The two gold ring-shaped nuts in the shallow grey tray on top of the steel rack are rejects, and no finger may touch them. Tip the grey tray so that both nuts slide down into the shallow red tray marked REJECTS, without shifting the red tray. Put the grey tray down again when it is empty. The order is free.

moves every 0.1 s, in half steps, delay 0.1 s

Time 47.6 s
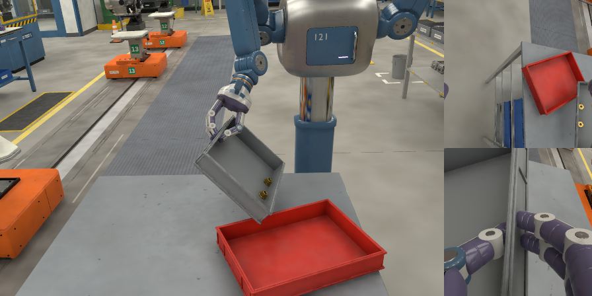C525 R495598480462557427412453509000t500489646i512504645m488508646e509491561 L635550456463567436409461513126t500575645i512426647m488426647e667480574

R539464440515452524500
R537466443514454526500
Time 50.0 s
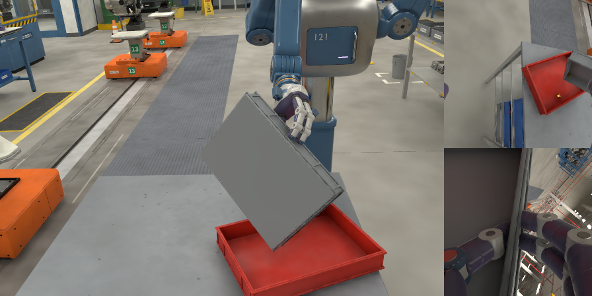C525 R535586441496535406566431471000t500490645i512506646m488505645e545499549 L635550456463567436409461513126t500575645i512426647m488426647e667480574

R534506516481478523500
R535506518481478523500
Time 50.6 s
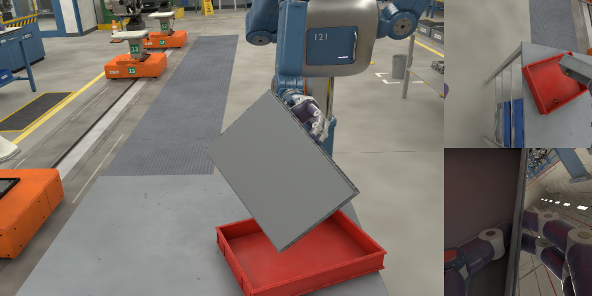C525 R545589445511516402584445500000t500490645i512507646m488505645e548506543 L635550456462567436409461513126t500575645i512426647m488426647e667480574

R525512525482486516500
R524514527482486516500i500479489
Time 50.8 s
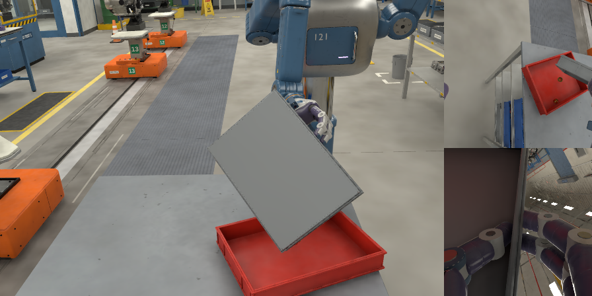C525 R547591448515510402587451508000t500490645i512507646m488505645e548509541 L635550456462567436409461513126t500575645i512426647m488426647e667480574

R517510520485490512500
R508504511
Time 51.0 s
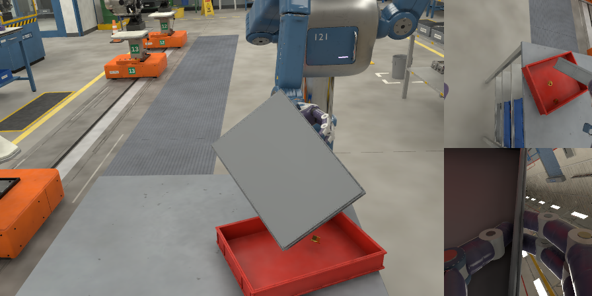C525 R549592450518505402588455514000t500490645i512508647m488505645e548512540 L635550456462567436409461513126t500575645i512426647m488426647e667480574

hold
Ri500477488
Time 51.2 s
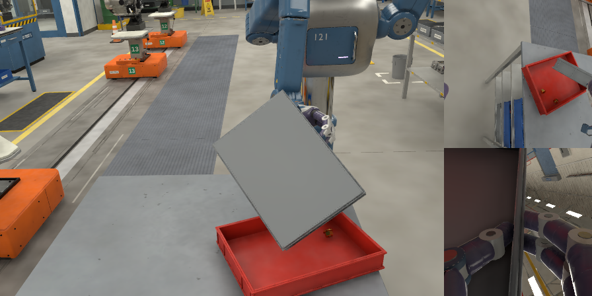C525 R549592450519505402588456515000t500490645i512508647m488505645e547513539 L635550456462567436409461513126t500575645i512426647m488426647e667480574

hold
hold
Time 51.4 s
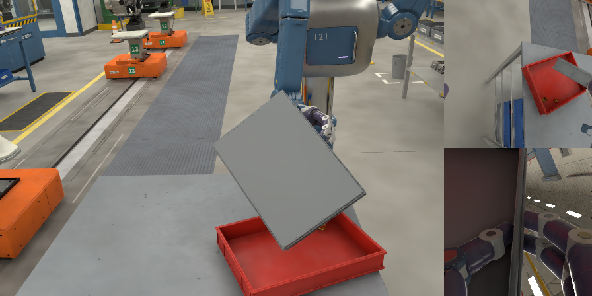C525 R549592450519505402588456515000t500490645i512508647m488505645e547513539 L635550456462567436409461513126t500575645i512426647m488426647e667480574

hold
R506496503
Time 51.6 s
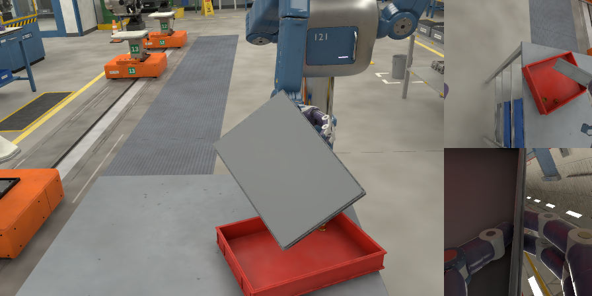C525 R549592450519505402588456515000t500490645i512508647m488505645e547513539 L635550456462567436409461513126t500575645i512426647m488426647e667480574

hold
Rm500489495
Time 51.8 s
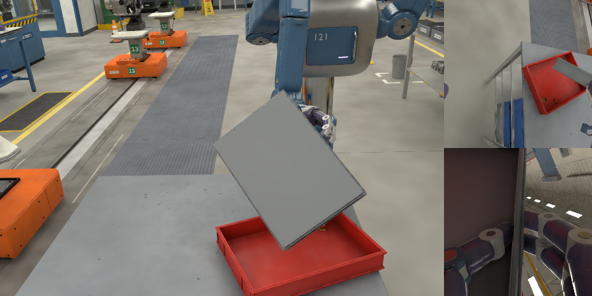C525 R550592449519505402588456515000t500490645i512508647m488505645e548513539 L635550456462567436409461513126t500575645i512426647m488426647e667480574

hold
hold
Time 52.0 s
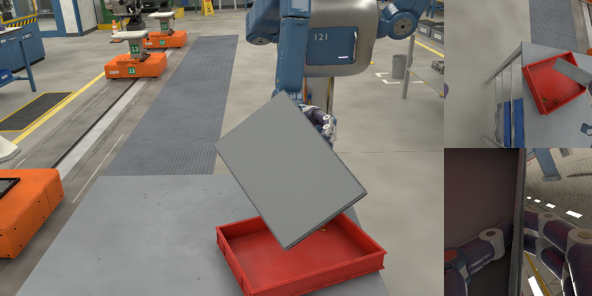C525 R550592450519505402588456515000t500490645i512508647m488505645e548513539 L635550456462567436409461513126t500575645i512426647m488426647e667480574

R489490511497506490500
R474484518495512478500
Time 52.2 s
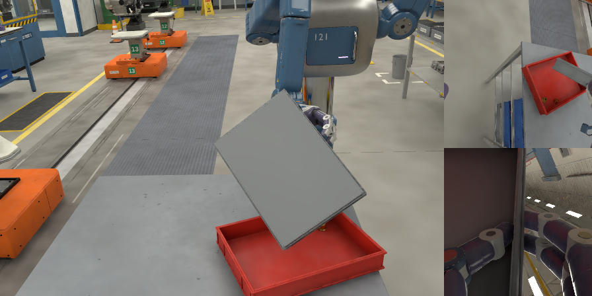C525 R549592450517504402587453514000t500490645i512508647m488505646e548512539 L635550456462567436409461513126t500575645i512426647m488426647e667480574

R466484521494514472500
R464484521492516471500
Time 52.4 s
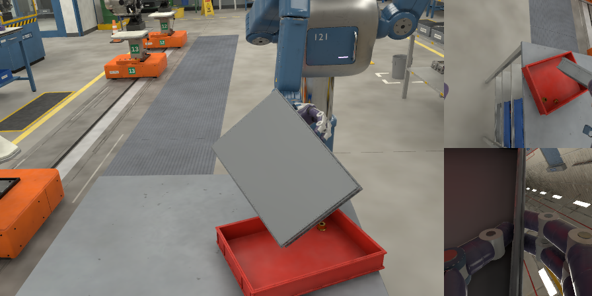C525 R545590452512500401583445510000t500490645i512508647m488505646e547512539 L635550456462567436409461513126t500575645i512426647m488426647e667480574

R459482524492518467500i500476487
R457482524491518465500
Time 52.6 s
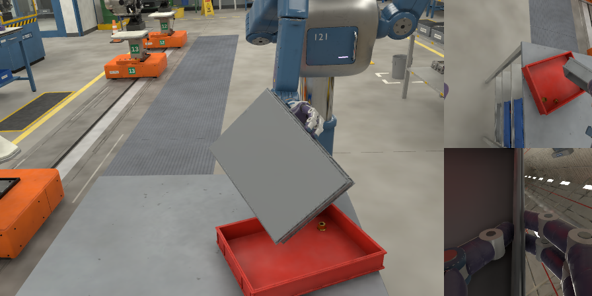C525 R540588454505496400575435506000t500490645i512508647m488505646e547512539 L635550456462567436409461513126t500575645i512426647m488426647e667480574

R455482526491520465500
R453482528489520463500
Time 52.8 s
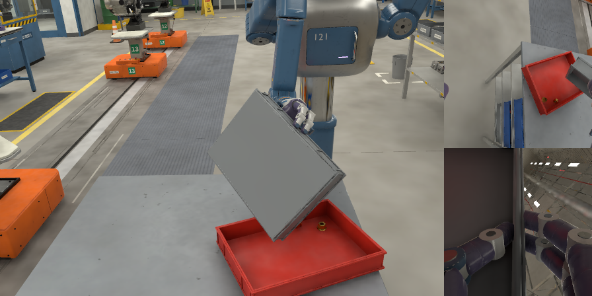C525 R535586456498493400566425503000t500490645i512508647m488505646e546511540 L635550456462567436409461513126t500575645i512426647m488426647e667480574

R454484530489520463500
R452486531489520463500
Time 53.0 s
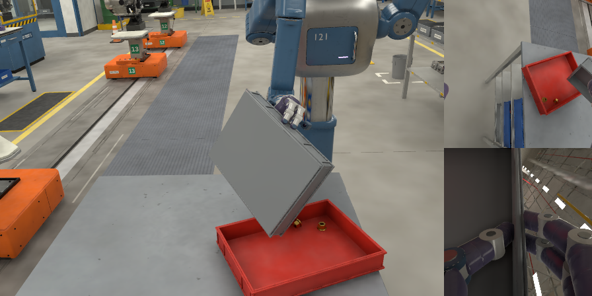C525 R529585459489491401555417502000t500490645i512507647m488506646e545511540 L635550456462567436409461513126t500575645i512426647m488426647e667480574

R450488533487520463500
R448488533487520463500
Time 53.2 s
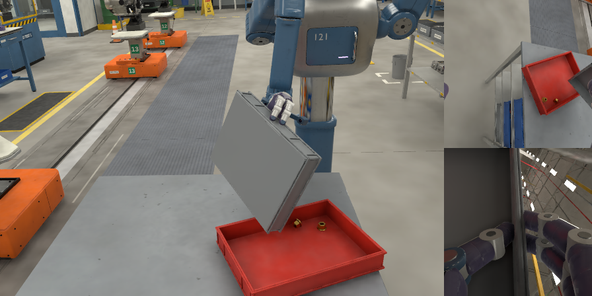C525 R523584462481488403543410502000t500490645i512507646m488506646e545511540 L635550456462567436409461513126t500575645i512426647m488426647e667480574

R450492533487520463500
R450492535487520463500
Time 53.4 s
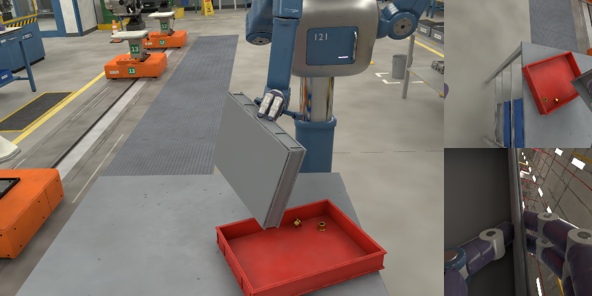C525 R517583465472488405530405504000t500490645i512507646m488506646e544510540 L635550456462567436409461513126t500575645i512426647m488426647e667480574

R450494537487520463500t500522488
R450496537485520466500
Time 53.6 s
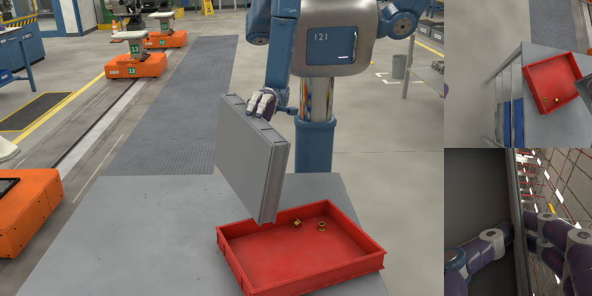C525 R512582468464488407517402506000t500491645i512507646m488506646e542509540 L635550456462567436409461513126t500575645i512426647m488426647e667480574

R451500539485520464500
R451502541485520464500
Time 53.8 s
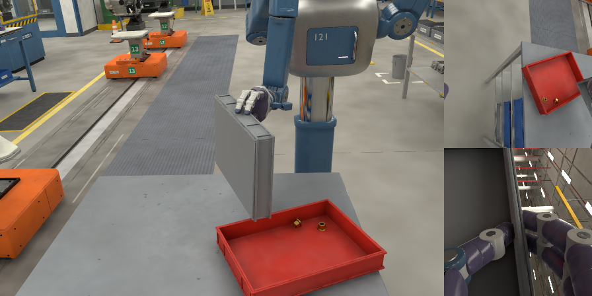C525 R506583472456488411504401511000t500490645i512506646m488507646e541509540 L635550456462567436409461513126t500575645i512426647m488426647e667480574

R451502541485520464500
R453504542485520466500m500486493
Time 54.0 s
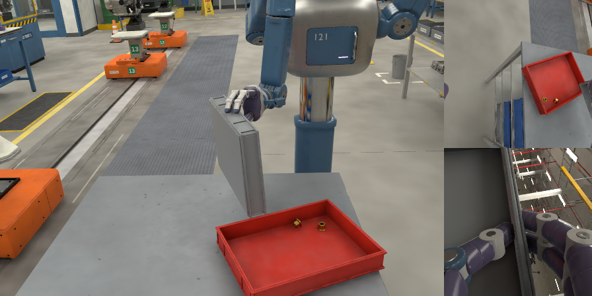C525 R500583476448490415492402516000t500490645i512506646m488507646e539508541 L635550456462567436409461513126t500575645i512426647m488426647e667480574

R455504544483520466500
R455506544483520466500
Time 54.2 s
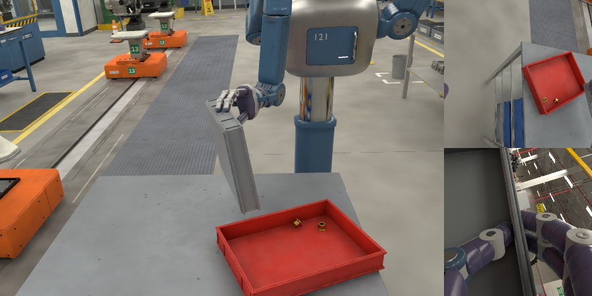C525 R495584481441493419481405523000t500490645i512506646m488507646e537507541 L635550456462567436409461513126t500575645i512426647m488426647e667480574

R457510544483520464500
R460512546483522464500
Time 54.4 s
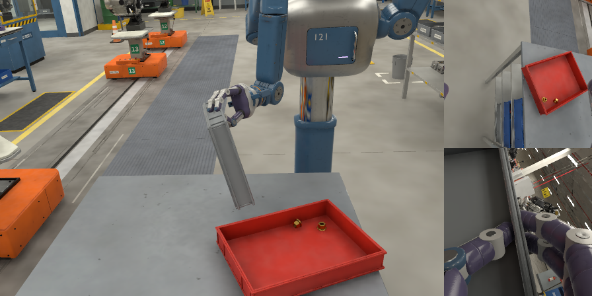C525 R490585485435496424470410530000t500490645i512505646m488508646e534506541 L635550456462567436409461513126t500575645i512426647m488426647e667480574

R462512547483522466500
R464514547484520468500
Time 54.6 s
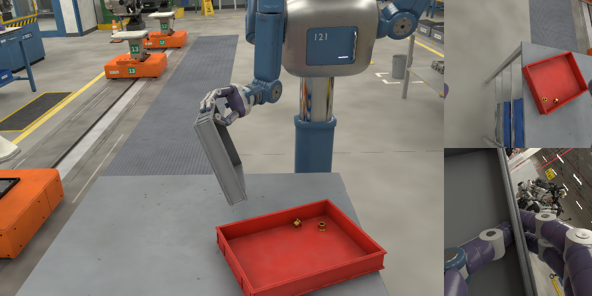C525 R486587490429501430461416538000t500490645i512505646m488508647e532505542 L635550456462567436409461513126t500575645i512426647m488426647e667480574

R466516547481520466500
R466520549481522466500t500521489m500483492
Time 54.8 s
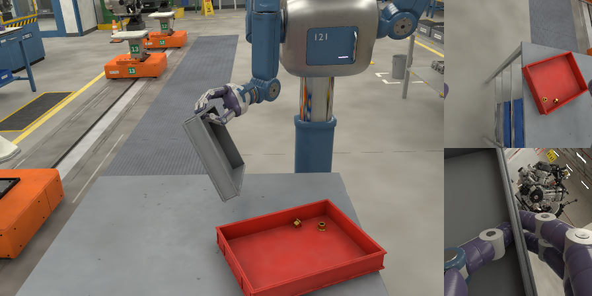C525 R482589495425505435454424546000t500490645i512505646m488508647e528504543 L635550456462567436409461513126t500575645i512426647m488426647e667480574

R470522548481522466500
R472524550481522466500
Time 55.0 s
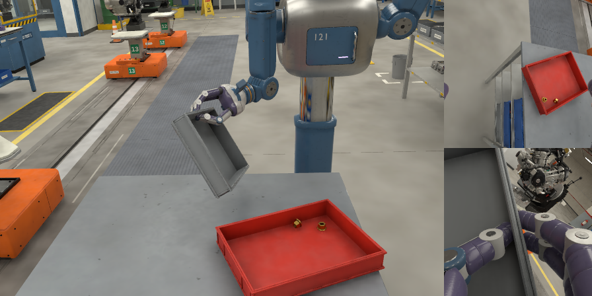C525 R479592500421511440449434555000t500490645i512504646m488508647e525504543 L635550456462567436409461513126t500575645i512426647m488426647e667480574

R476528550481524466500
R477532552482524468500
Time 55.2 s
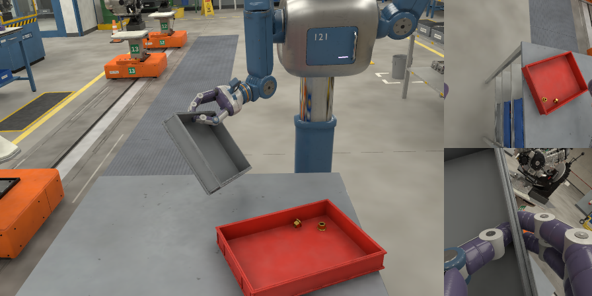C525 R476595505418518446447444564000t500490645i512504645m488509647e522503544 L635550456462567436409461513126t500575645i512426647m488426647e667480574

R480536549482524468500
R480538549482524468500
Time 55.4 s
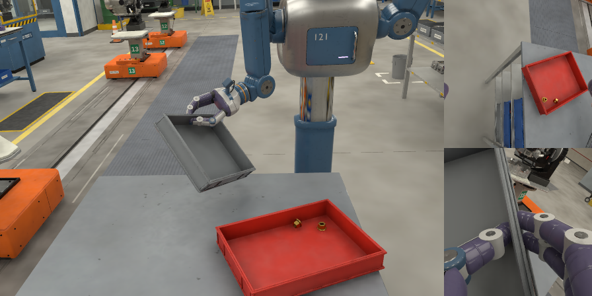C525 R474599510416524452446455571000t500490645i512504645m488509647e518504544 L635550456462567436409461513126t500575645i512426647m488426647e667480574

R482542551482524468500
R486544550482524468500
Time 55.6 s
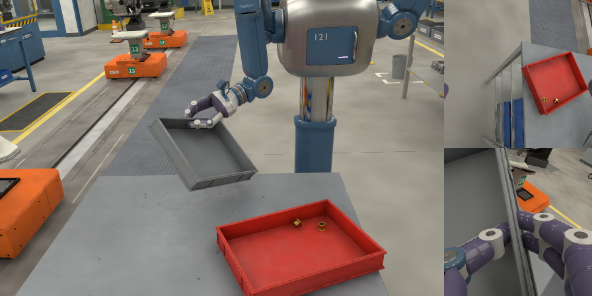C525 R472604514415531457448466579000t500490645i512503645m488509647e513505545 L635550456462567436409461513126t500575645i512426647m488426647e667480574

R489548552482526468500i500482489m500482491
R490550550484526470500
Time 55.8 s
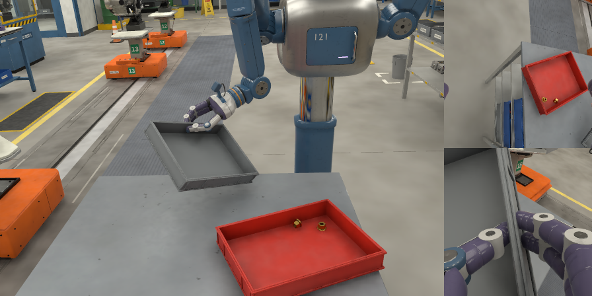C525 R471609520415538463453478585000t500489646i512503645m488509647e508507545 L635550456462567436409461513126t500575645i512426647m488426647e667480574

R493554551484526470500
R497558551484526470500
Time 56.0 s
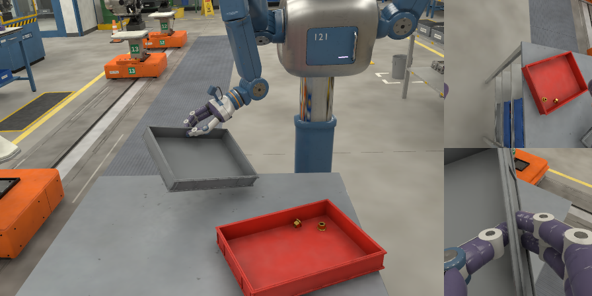C525 R470616524417546468459488590000t500489646i512503645m488509647e503509545 L635550456462567436409461513126t500575645i512426647m488426647e667480574

R498564549484526472500
R498568547486524474500
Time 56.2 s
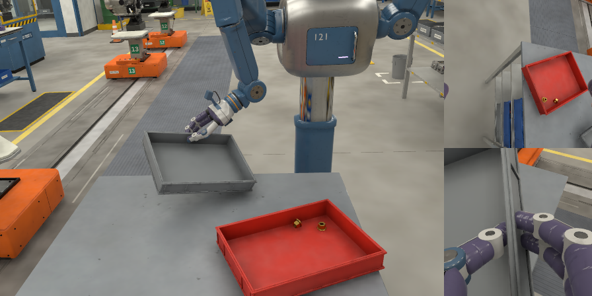C525 R470623529419553474467497594000t500489646i512503645m488508646e498513545 L635550456462567436409461513126t500575645i512426647m488426647e667480574

R500570542487522476500
R501572536489518479500
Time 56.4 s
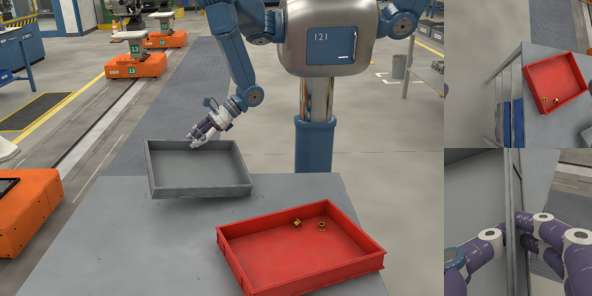C525 R471631533423559478475504597000t500489646i512503645m488508646e494519544 L635550456462567436409461513126t500575645i512426647m488426647e667480574

R499568526492512487500
R500562516
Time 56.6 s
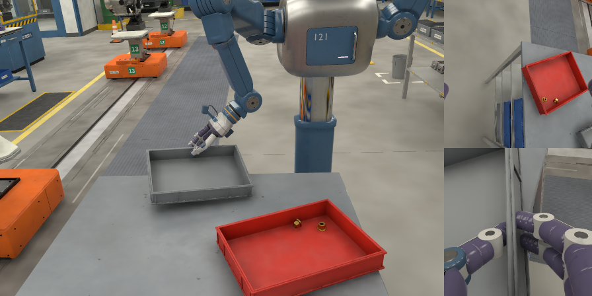C525 R471639536425563480480508598000t500489646i512503645m488507646e493525541 L635550456462567436409461513126t500575645i512426647m488426647e667480574

R499548508
R501538504500500500500t500523487m500485493
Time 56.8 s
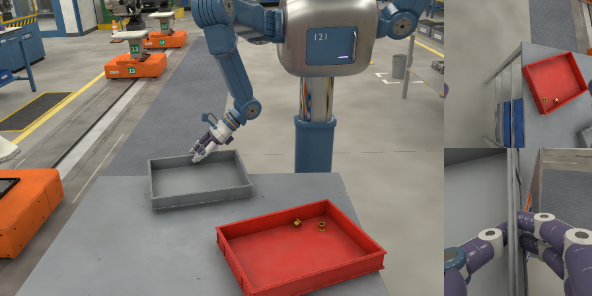C525 R471645536425563480481509598000t500489646i512504645m488507645e496531538 L635550456462567436409461513126t500575645i512426647m488426647e667480574

R499520504
hold
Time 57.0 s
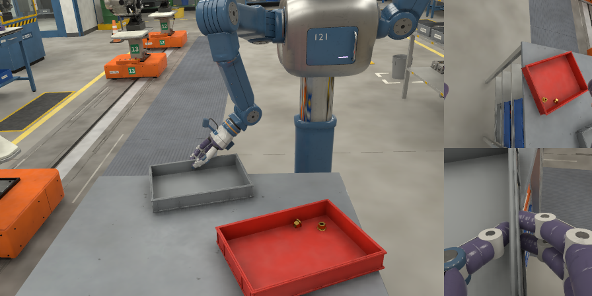C525 R471647536425563480481509598000t500490645i512505645m488507645e497533536 L635550456462567436409461513126t500575645i512426647m488426647e667480574

R497498506500500500500
hold
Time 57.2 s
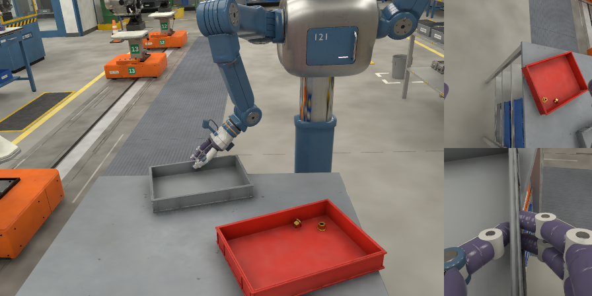C525 R471647536425563480481509598000t500490645i512505645m488507645e497533536 L635550456462567436409461513126t500575645i512426647m488426647e667480574

R499498506500500500500t500517492i500485492m500489496
R499496506t500506498i500495498m500496499
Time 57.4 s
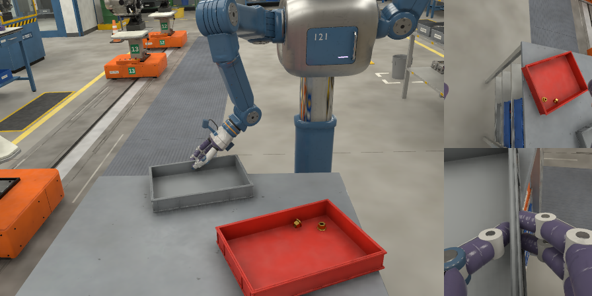C525 R471648536426564480481509598000t500489645i512505645m488507646e496533536 L635550456462567436409461513126t500575645i512426647m488426647e667480574

R497494504t500499500i500501500m500501500
R497492504t500497500i500503500m500503500
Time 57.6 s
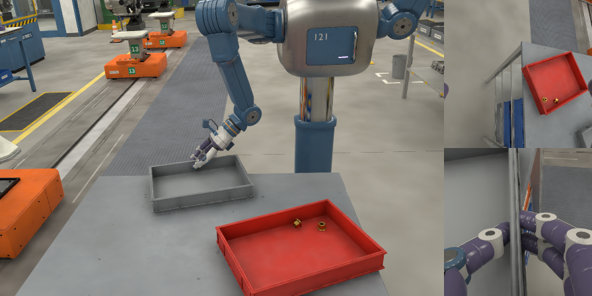C525 R471647536426564480481509598002t500488646i512506646m488508646e496532537 L635550456462567436409461513126t500575645i512426647m488426647e667480574

R497488506t500495499i500505499m500505499
R497478506t500484499i500520500m500516500
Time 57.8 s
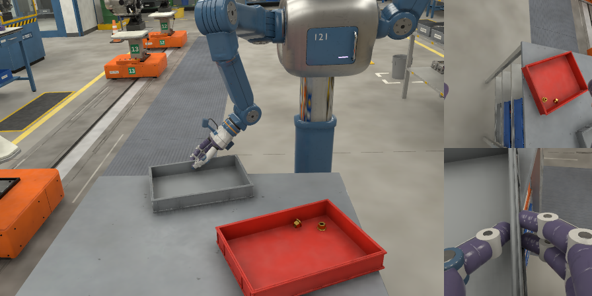C525 R471646536426564480481509598006t500486646i512508646m488510646e496532537 L635550456462567436409461513126t500575645i512426647m488426647e667480574

R497468506t500474500i500530501m500526501
R499456506t500470500i500534501m500533501
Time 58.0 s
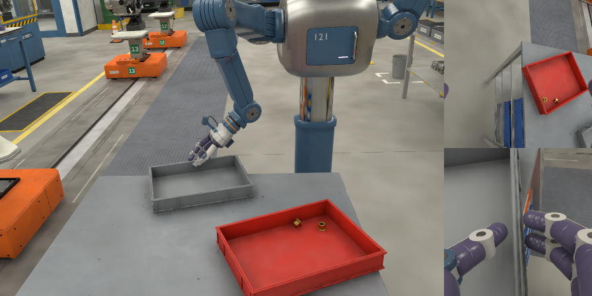C525 R471643536426564480481509598033t500473646i512523646m488522646e494529539 L635550456462567436409461513126t500575645i512426647m488426647e667480574

R501442504t500478500i500525500m500526500
R506422497
